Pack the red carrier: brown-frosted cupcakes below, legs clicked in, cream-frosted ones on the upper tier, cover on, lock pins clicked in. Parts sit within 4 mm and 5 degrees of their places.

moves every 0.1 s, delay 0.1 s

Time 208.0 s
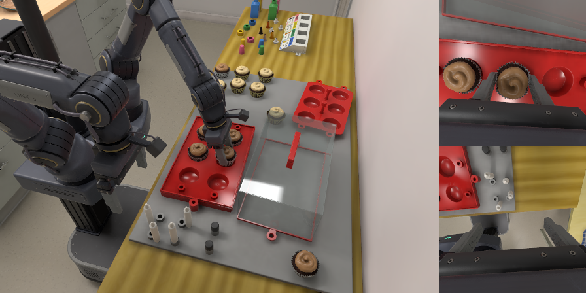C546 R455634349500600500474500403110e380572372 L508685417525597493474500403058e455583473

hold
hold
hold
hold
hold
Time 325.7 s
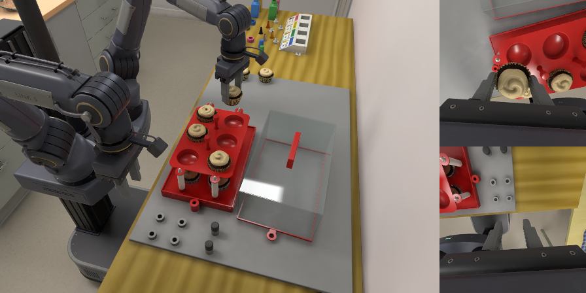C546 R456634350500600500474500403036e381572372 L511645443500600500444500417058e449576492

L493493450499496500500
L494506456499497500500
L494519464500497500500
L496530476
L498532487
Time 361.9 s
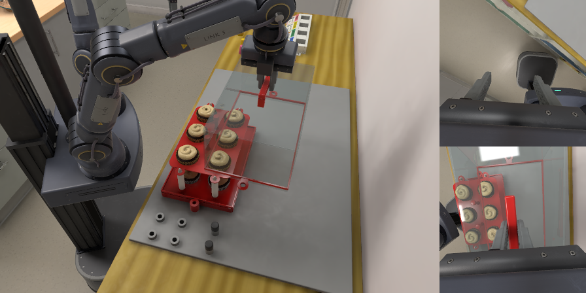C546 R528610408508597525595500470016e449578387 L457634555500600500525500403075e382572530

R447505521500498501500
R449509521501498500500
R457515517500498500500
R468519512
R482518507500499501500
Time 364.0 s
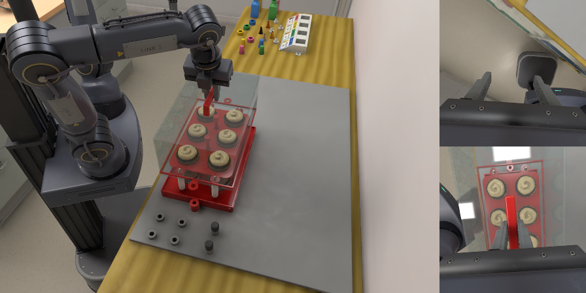C546 R497630421507596526597500474016e420572377 L457634555500600500525500403075e383572530

hold
R499502500
R499507500
R499513500501501501500
R499517500501501502500
R499520500
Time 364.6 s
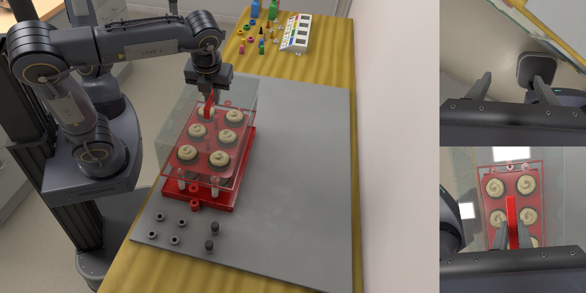C546 R497633421506596526596501474016e420572378 L457634555500600500525500403075e383572530

R499519500501500501500
R499516500
R499514499500500500500
R498511499
R498507500
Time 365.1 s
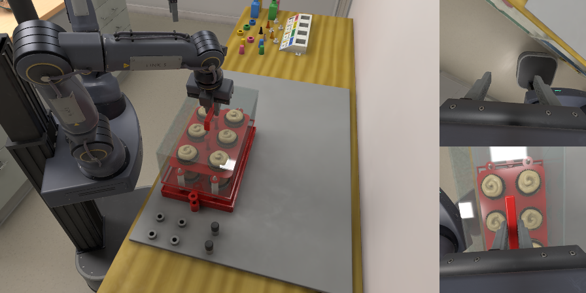C546 R498644421505596528596503473016e422572378 L457634555500600500525500403075e383572530

R499504500
R499502499
R500500498
R500499498
R501498497
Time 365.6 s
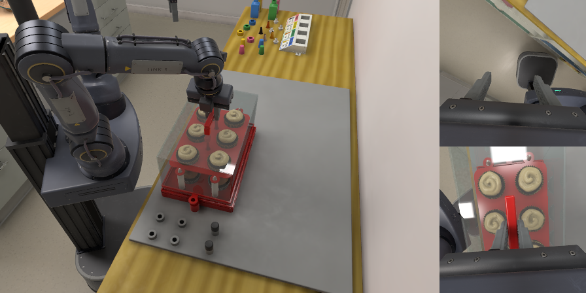C546 R498647421505596527596503473016e423572378 L457634555500600500525500403075e383572530

R501498496
R500500497
R498502500499500499500
R496503502497500498500
R496502503
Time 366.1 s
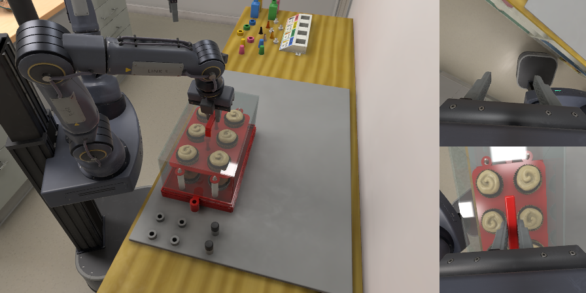C546 R498648420505596527596502474016e423572378 L457634555500600500525500403075e383572530

R496502502
R497502501
hold
R499500500500500500500
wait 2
R499498499
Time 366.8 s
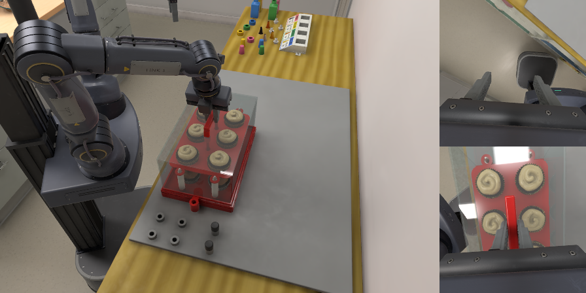C546 R497649421507597525596500473016e423572378 L457634555500600500525500403075e383572530

hold
hold
hold
R499499500500500500526
hold
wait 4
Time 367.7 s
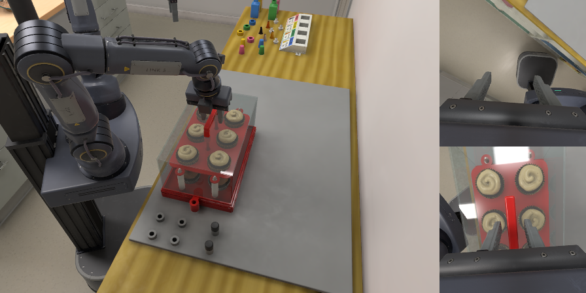C546 R497649421507597525596500473042e423572378 L457634555500600500525500403075e383572530

R498498500
R498492500
R499483497
R499472490
R498468479501501499500
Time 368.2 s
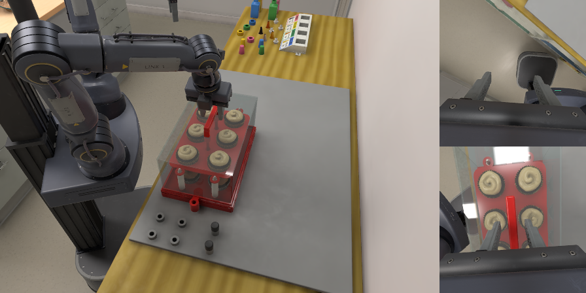C546 R497644420507597525596500473042e422572378 L457634555500600500525500403075e383572530

R498472463503502499500
R498479451504502499500
R499486445504502499500
R499491445504502499500
R499495443505502498500
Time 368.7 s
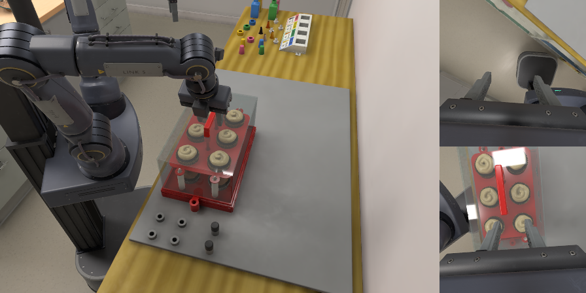C546 R497633398509595530595500470042e414573376 L457634555500600500525500403075e383572530

R498498443505502498500
R498502445504503499500
R499506446504503499500
R499513447504503498500
R499521449504502498500
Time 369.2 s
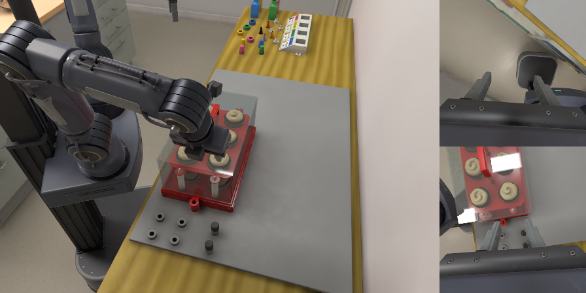C546 R497634369513591538594500466042e416572377 L457634555500600500525500403075e383572530

R499529455504502498500
R499537461503502498500
R499544468503502498500
R499549475503502499500
R499553482502502499500
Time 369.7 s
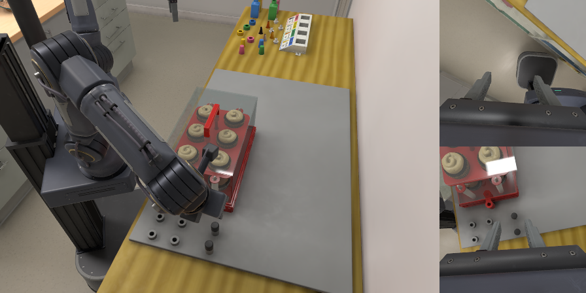C546 R496653348518588545593500463042e432575375 L457634555500600500525500403075e383572530

R499552489501501499500
R498548494501501499500
R499538497
R499524498
R499513500
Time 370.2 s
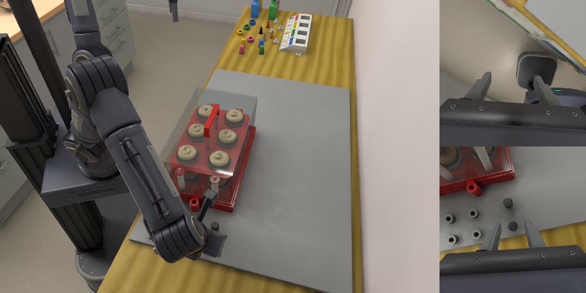C546 R496677343519586546592500461042e446583370 L457634555500600500525500403075e383572530

R499505501
hold
R499499500
hold
R498501500
R498505500
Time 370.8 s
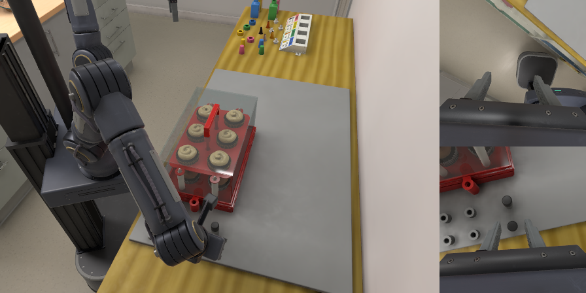C546 R497679343520587546592500461042e448584369 L457634555500600500525500403075e383572530

R498509500
R498514500
R498515501
R499511501
R499506501
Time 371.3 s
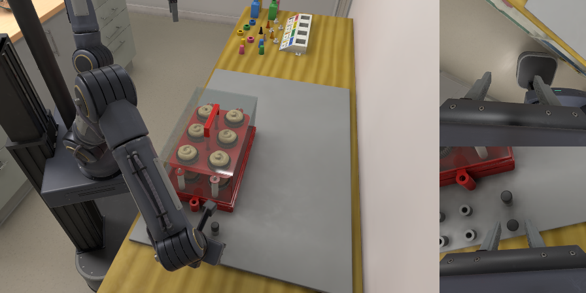C546 R496686343519587546592500461042e450586367 L457634555500600500525500403075e383572530

R499502500
hold
hold
R499499500500500500460
R499499500500500500460
R499499500500500500460
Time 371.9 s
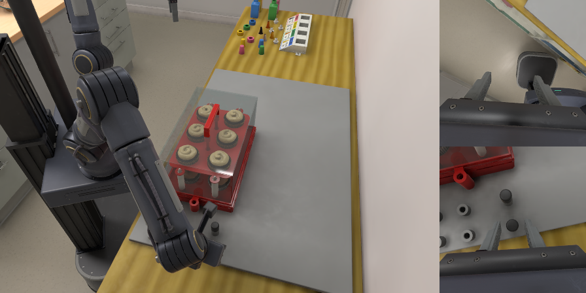C546 R496687343519587546592500461042e451587367 L457634555500600500525500403075e383572530

R498499500500500500462
hold
hold
R499497501
R499490501
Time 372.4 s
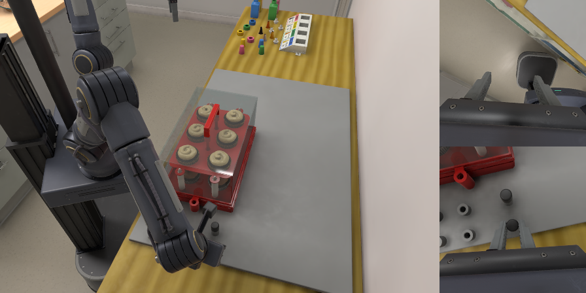C546 R496687343519587546592500461021e451587367 L457634555500600500525500403075e383572530

R499482501
R498475502
R496475510500499500500
R490481525500497500500
R486489540500495500500
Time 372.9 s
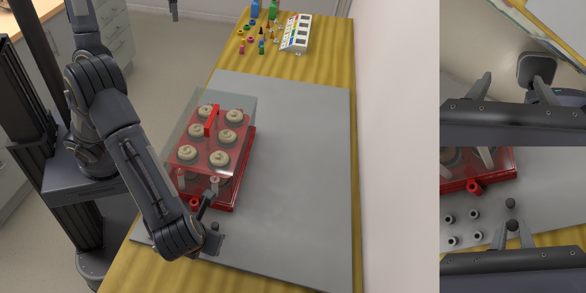C546 R495677346519587546592500462021e446583370 L457634555500600500525500403075e383572530

R482494550500494500500
R481497552500493500500
R482499546500494500500
R485501538501495500500
R490502524501497500500
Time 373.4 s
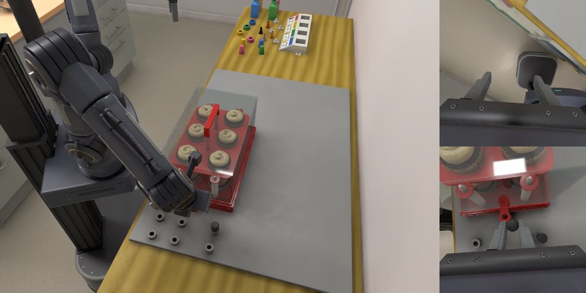C546 R487675370514587548596500472021e430574376 L457634555500600500525500403075e383572530

R494502513
R497500506
hold
hold
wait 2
R499501500
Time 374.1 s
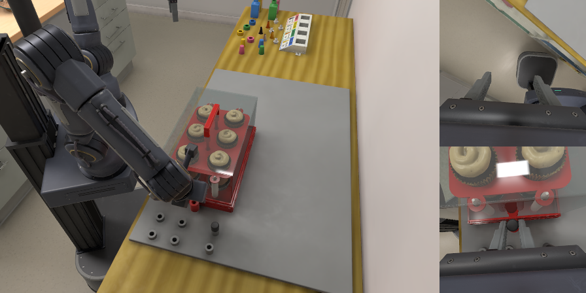C546 R485676376513587548596500474021e426573377 L457634555500600500525500403075e383572530

R499503500
R500504500499500500500
R500505500
R499505500
R499505500
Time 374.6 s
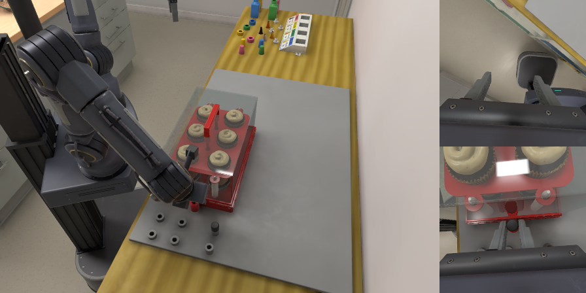C546 R485678376513587548596500474021e427574376 L457634555500600500525500403075e383572530

R499504500
R499505500
R499505500
R499505500
R499505500
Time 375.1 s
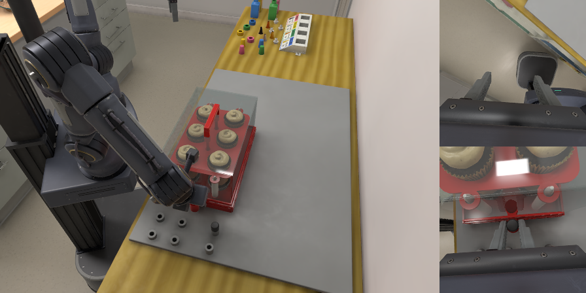C546 R485680376513587548596500474021e429574376 L457634555500600500525500403075e383572530

R499506500
R500507500
R500507500
R500507500
R500508501
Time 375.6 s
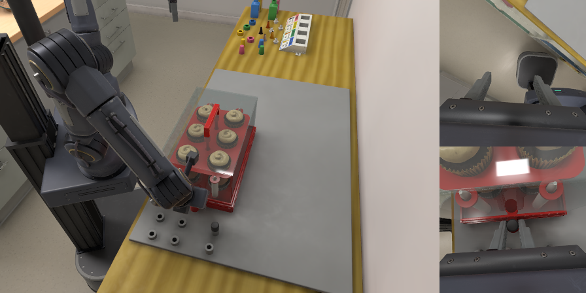C546 R485683376513587548596500474021e431575376 L457634555500600500525500403075e383572530

R500509502
R500510502
R500509503
R500511503
R500513503
